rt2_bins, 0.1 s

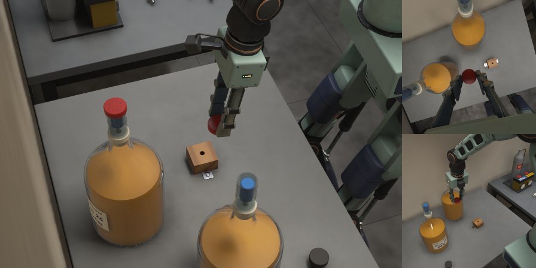R 473 192 334, 17 1 -98, -1 -100 -1, 40. Base. Camera 735 969 1286, -17 -61 -77, -97 26 1

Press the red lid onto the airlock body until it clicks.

0 131 144 138 128 128 128 197 128 128 128
